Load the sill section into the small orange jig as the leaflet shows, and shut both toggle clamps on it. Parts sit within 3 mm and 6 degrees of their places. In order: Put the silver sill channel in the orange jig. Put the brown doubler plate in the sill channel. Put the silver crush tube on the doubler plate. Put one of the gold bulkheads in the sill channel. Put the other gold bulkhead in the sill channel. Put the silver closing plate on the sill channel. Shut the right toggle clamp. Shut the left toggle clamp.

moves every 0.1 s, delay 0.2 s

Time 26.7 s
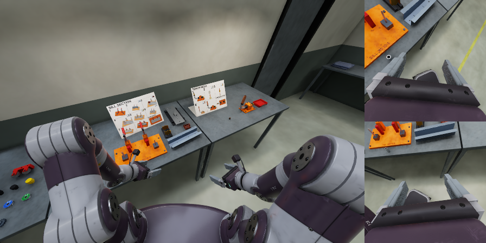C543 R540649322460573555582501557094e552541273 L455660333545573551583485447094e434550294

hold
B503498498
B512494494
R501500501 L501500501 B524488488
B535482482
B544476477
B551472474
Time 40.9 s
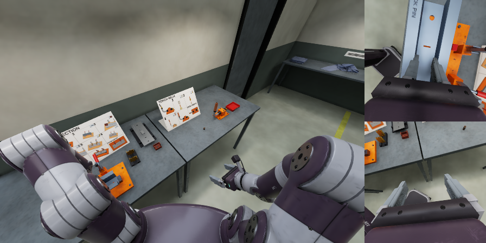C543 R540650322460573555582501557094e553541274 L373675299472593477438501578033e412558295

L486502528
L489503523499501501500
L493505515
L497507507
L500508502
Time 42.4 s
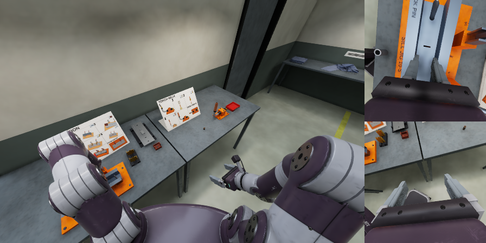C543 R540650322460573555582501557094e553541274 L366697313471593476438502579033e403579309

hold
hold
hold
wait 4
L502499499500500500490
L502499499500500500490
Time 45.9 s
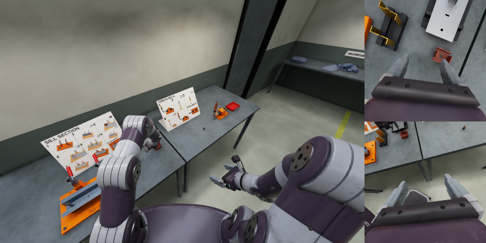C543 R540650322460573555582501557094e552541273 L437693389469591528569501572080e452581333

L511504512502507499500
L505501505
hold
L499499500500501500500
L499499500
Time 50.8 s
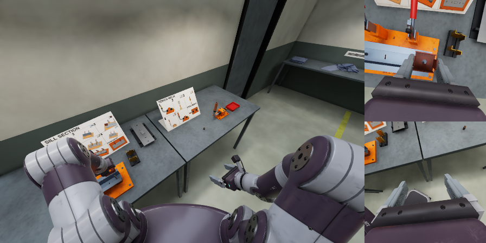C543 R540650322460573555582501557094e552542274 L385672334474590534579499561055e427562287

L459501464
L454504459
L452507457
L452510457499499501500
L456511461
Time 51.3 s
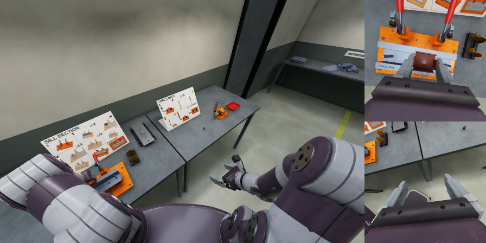C543 R540649322460573555582501557094e552541273 L365672316475590534579499561055e419566279

L462511467
L473509476500499501500
L484505485
L493501493
hold
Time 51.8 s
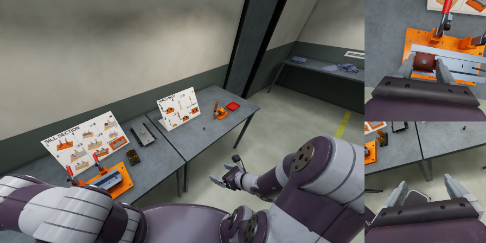C543 R540649322460573555582501557094e552541274 L345679298474591534579499562055e405574272

hold
hold
hold
hold
hold
hold
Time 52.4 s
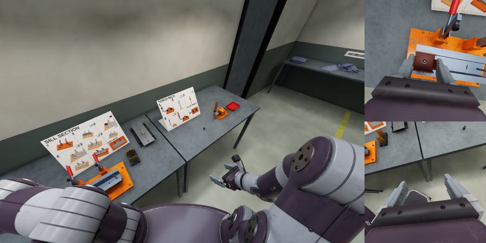C543 R540649322460573555582501557094e552541273 L342679297474590534578500562055e403575271

hold
L502498501
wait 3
L502503501
L503508502
L503512502
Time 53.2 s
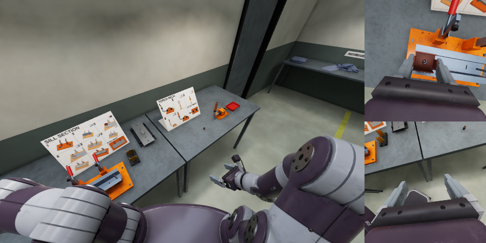C543 R540649322460573555582501557094e552541273 L343679297474590534578500562055e403575271

L502514501
L501519500
L503525500
L502526501
L503523501
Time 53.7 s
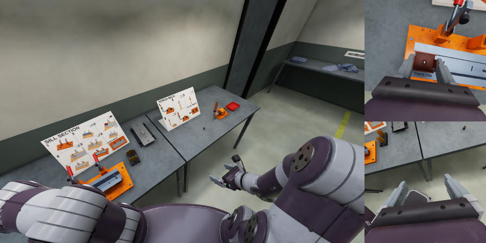C543 R540649322460573555582501557094e552541274 L343688298473590533578500562055e402580272

L503516501
L503510501
L503505501
hold
hold
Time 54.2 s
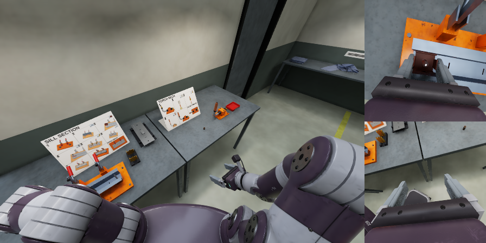C543 R540649322460573555582501557094e552541274 L343697298473590534578500562055e400589272

hold
L503502501500501499512
hold
hold
L501500500
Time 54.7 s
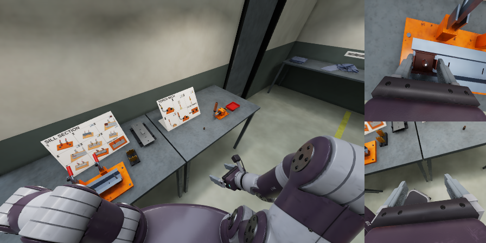C543 R540649322460573555582501557094e552541274 L343698298474590534579499562067e399589272

L503494498
L505484494
L508473490
L511465487
L520467485500500500481e525473492
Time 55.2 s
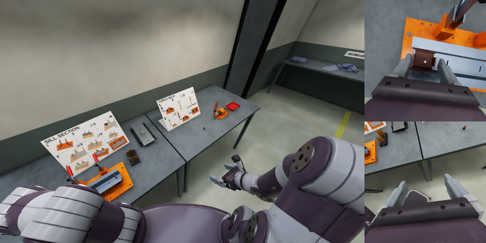C543 R540649322460573555582501557094e552541273 L345694296474590534579499562067e401587271

L534476484e532476491
L547489485499499499500
L555501486
L558514487
L557522489500500499500
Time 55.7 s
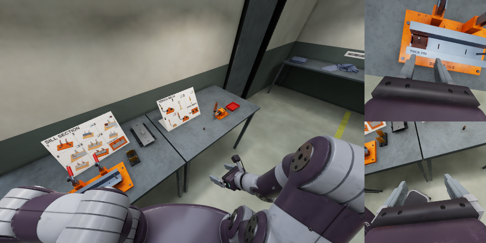C543 R540650322461573555582501557094e552541274 L360683288473590533578500563048e415575267

Re499501498 L552526489
L544525490499499500500
L534519493e493506496
L523512495e492504497
L513508497e494503498
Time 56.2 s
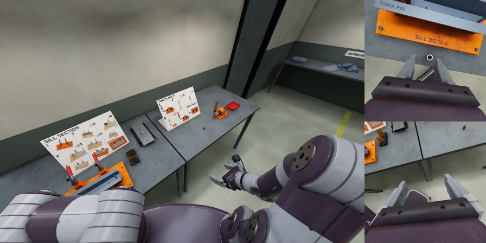C543 R540649322460573555582501557094e552541274 L387692283473590533577500564048e422573264

L505503499e498501499
Le499500500
hold
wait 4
L499500500
hold
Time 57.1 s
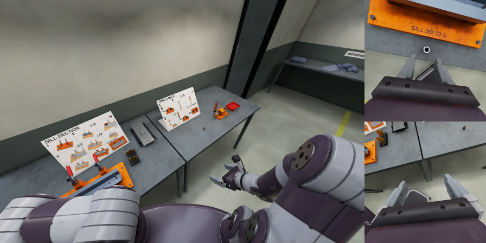C543 R540649322460573555582501557094e552541274 L391696282473590533577500564048e420575263

hold
hold
L497503506
L493508511e489507508
L492513513e483511509
L492517512e481515509
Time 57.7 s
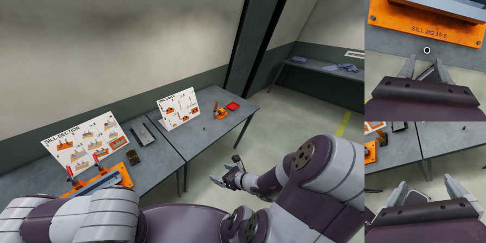C543 R540649322460573555582501557094e552541274 L390697283473590533577500564048e419576264

L494517509e483516508
L495515506500500500500e486514506
L497511504e489511504
Re499500500 L499507503e493507503
L500503501
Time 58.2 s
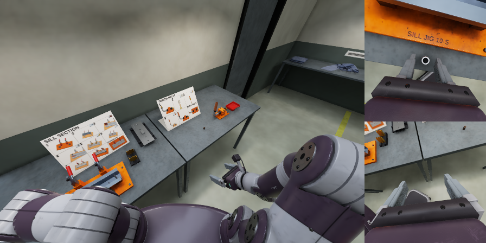C543 R540648322460573555582501557094e552540273 L387704288473591533577500563048e410582268

hold
hold
L500499500500500500460
L500499501500500500460
L501500501500500500469
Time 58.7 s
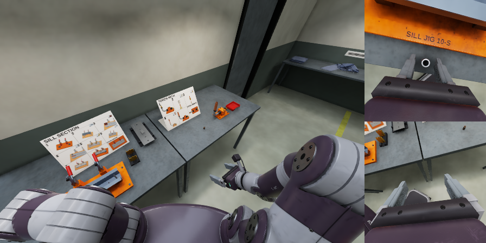C543 R540648322460573555582501557094e551540273 L386706288473591533577500564048e408584268

L501500500
hold
hold
L501489500
L499478500e500478500
Re503498503 L493465498e499467498
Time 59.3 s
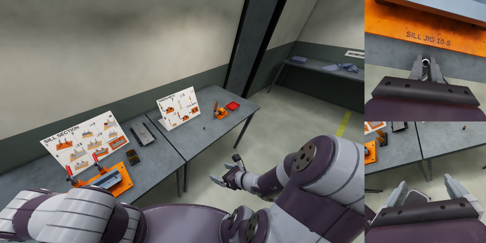C543 R540648322460573555582501557094e551540273 L386706288473591533577500564019e408584269

L486458496
L476455497
L467456499
L459461504500501500500
L453468509
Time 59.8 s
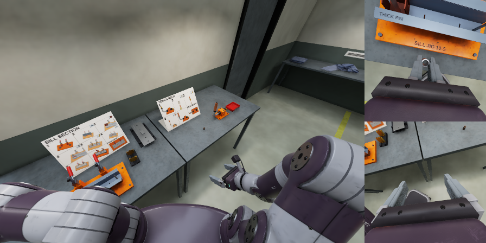C543 R540650322460573555582501557094e552541274 L380690287473591533577500564019e409569267

L449480514
L447491517
L453501517501501501500
L462506514
L474506510
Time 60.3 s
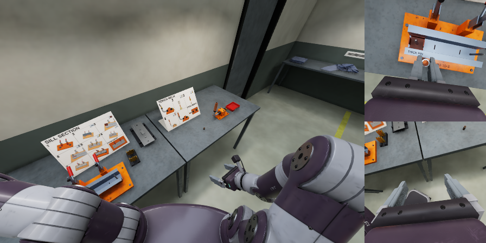C543 R540650322460573555582501557094e552541274 L356676292474591532578500563019e398559270

L484503506
L493500502
L499499500500500500500
L501499500
hold
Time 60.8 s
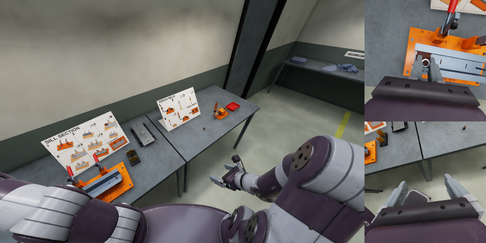C543 R540650322460573555582501557094e553541274 L344680297474591533578500562019e390565273

hold
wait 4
L502498500
hold
hold
hold
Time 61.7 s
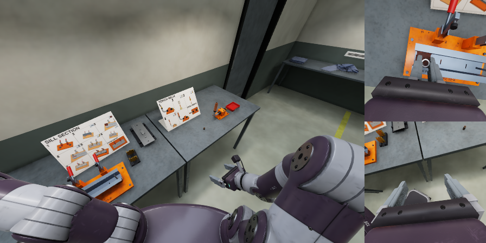C543 R540650322460573555582501557094e552541274 L344679297474591533578500562019e390565273

L500503500
L499508501
L500511501
L501513500
L501518500500500500500
L502523500
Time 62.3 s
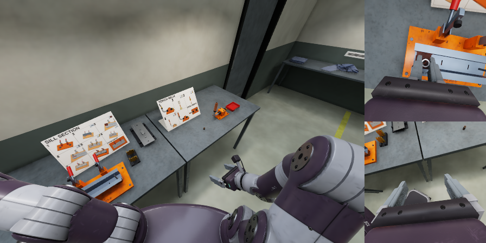C543 R540650322460573555582501557094e552541274 L343683297474591533578499562019e388567273

L502523500
L502520500
L502515500
L502510500
L502505500
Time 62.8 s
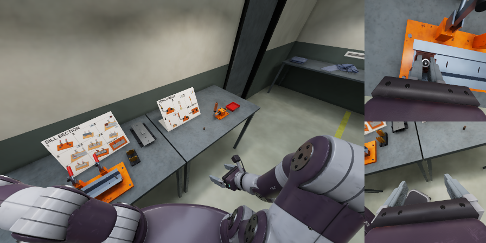C543 R540650322460573555582501557094e553541274 L343695297474591533578499562019e385577274

hold
L502501500
hold
L502501500500500499510
L502501500500500499508
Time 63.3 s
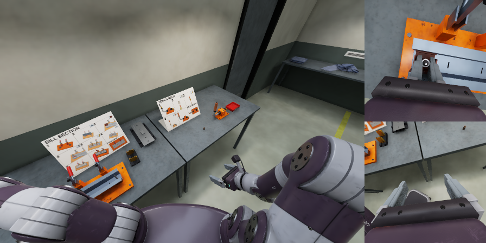C543 R540650322460573555582501557094e552541274 L343697297474591533578500562019e384580274

hold
hold
L502497500
L505488496
L508476492
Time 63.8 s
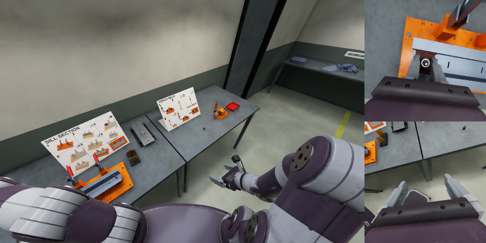C543 R540650322460573555582501557094e552541274 L343697297475591533578499562028e384580274

L511465489500501501500
L516460492500503500500
L528465512499513499500
L539475535499524499500
L546484548499530500500
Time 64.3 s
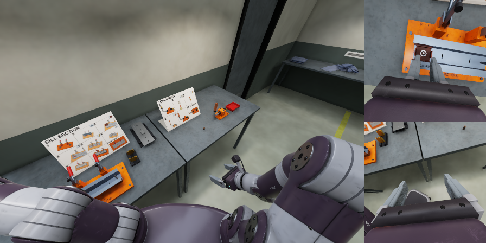C543 R540650322460573555582501557094e552541274 L349682294475591534581500559027e390568271

L548489551499531499500
L549493551500531499500
L548495551500531499500
L546496552500532500500
L545497553499532500500
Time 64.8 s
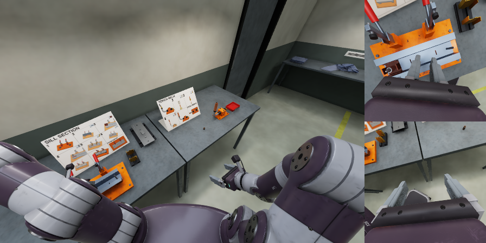C543 R540650322460573555582501557094e552541274 L372675318496592540599500510027e399559283

L541500555499532500500
L538504556499533500500
L531511556500533499500
L526520555501533499500
L520528547502530499500
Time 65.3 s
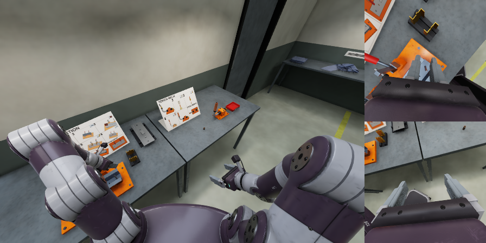C543 R540650322460573555582501557094e552541274 L393676346517593533589500454027e406560302

L514530538502525499500
L509524526502517499500
L505515515502510500500
L503506506502505500500
hold
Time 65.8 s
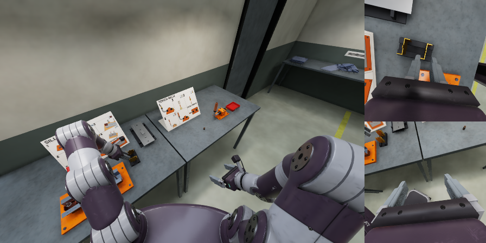C543 R540650322460573555582501557094e552541273 L401690366532592523560499420027e406578320

hold
hold
hold
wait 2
L500499499
hold
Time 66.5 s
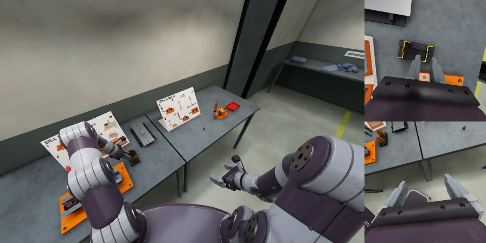C543 R540650322460573555582501557094e552541274 L401691367532592523558500419027e406581322

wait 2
L504506499
L507513499
L509518501499500500500
L509520503
L508519504
L506515503
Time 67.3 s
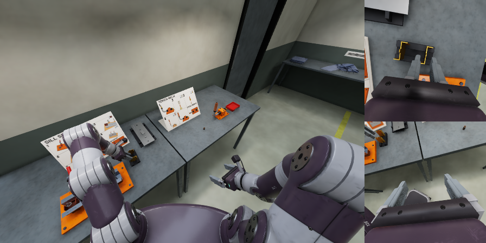C543 R540650322460573555582501557094e552541274 L403696368533592523558500419027e406584324

L505511502
L504507501
hold
hold
hold
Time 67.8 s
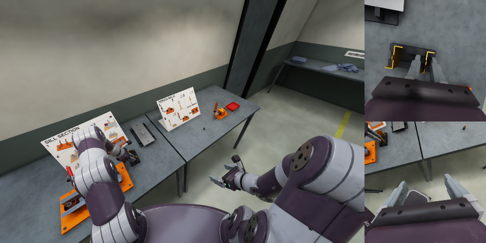C543 R540650322460573555582501557094e552541273 L406704369533592522558499419027e407591327

L500499499500500501473
hold
hold
hold
hold
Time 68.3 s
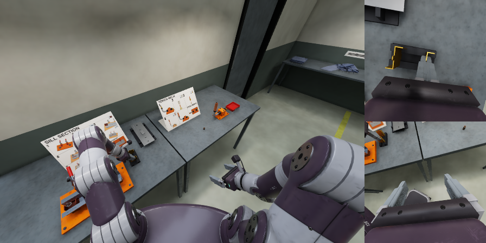C543 R540650322460573555582501557094e552541274 L405704370532592522558500419001e407591327

hold
L501488499
L500475498501499500500
L496461492501495500500
L492453484500489500500
L485451473500483499500
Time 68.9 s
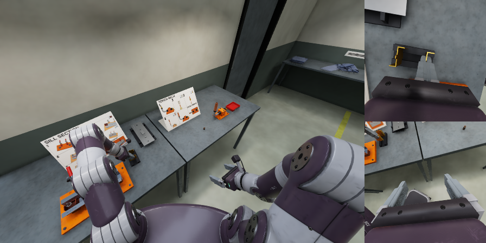C543 R540650322460573555582501557094e552541273 L405697369532592524559500419001e408586325

L479454464500478499500
L474462458500476499500
L471469454499475499500
L468480451499475499500
L465489448499475500500
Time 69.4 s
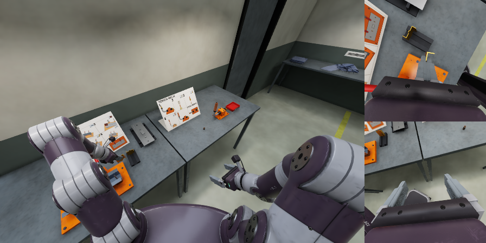C543 R540650322460573555582501557094e552541274 L395675353522591534584500445001e407564309

L462499448499476500500
L460506449499477500500
L459514451499478500500
L459519454499479500500
L463522459499480500500
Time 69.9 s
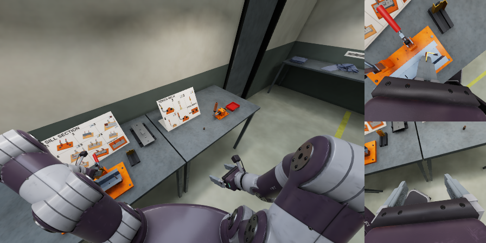C543 R540650322460573555582501557094e552541274 L375672327506591540599499486001e402557290

L470522465499482500500
L479516474499487501500
L487510484499492501500
L494504492
hold
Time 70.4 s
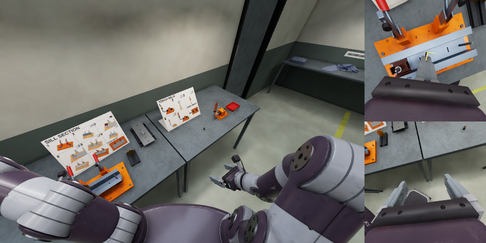C543 R540650322460573555582501557094e553541274 L360683309495592540599499516001e391566279

hold
hold
hold
hold
L501499500
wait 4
L501499500
hold
hold
L500503501499500500500
L499506502498500499500
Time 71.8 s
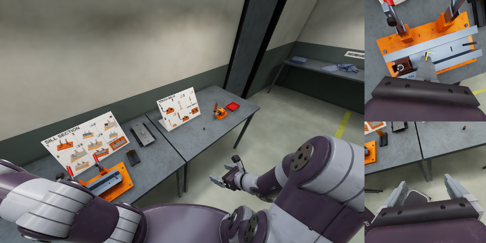C543 R540650322460573555582501557094e552541274 L359684308494592539598499518001e390567279

L499508502499498499500
L500509501500496500500
L501509500500491501500
L501508499500485501500
L500508499500482500500
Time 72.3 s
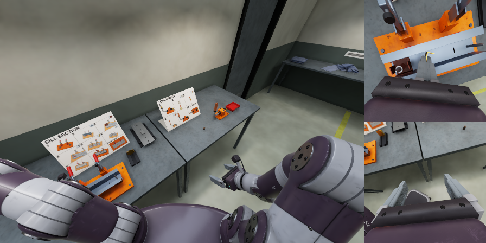C543 R540650322460573555582501557094e553541274 L358688309493592537598498522001e389570280

Re500500499 L500508499500481500500e502505506
L499507500499481500500
L500506500499482500500
L500503500500486501500
L500500500500491501500
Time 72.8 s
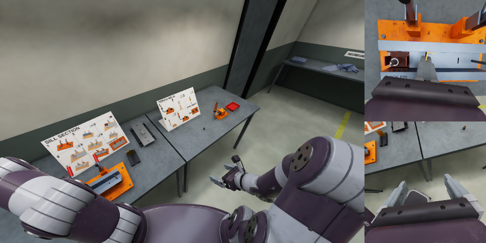C543 R540650322460573555582501557094e552542274 L358693309481593532585499552001e390573283

L500499500
L500499500500499500500
hold
hold
hold
L500501500
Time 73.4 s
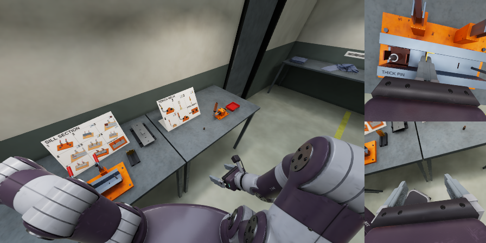C543 R540650322460573555582501557094e552542274 L357694308477593530579499562001e393575284

L500504500
L501505501
L501506501
L501506500
L500505500
L500503500
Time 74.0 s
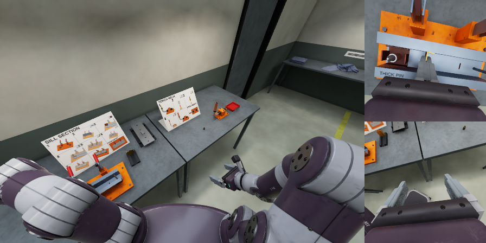C543 R540650322460573555582501557094e552542274 L358696309477593530579499562001e392577284

hold
hold
hold
L501501500500500500513
hold
hold
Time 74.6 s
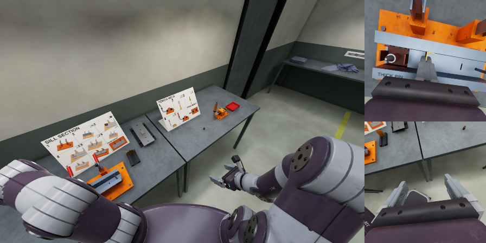C543 R540650322460573555582501557094e552542274 L357697308477593530579499562001e392578284

L501499500
L502494498
L505484495
L507474492
L509466489
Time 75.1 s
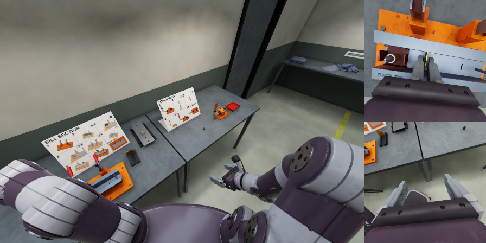C543 R540650322460573555582501557094e552542274 L358697308477593530579499562014e392578283

L514461494500504500512
L518457506500512500500
L522455517499520499500
L526454525499526499500
L526457526500527499500
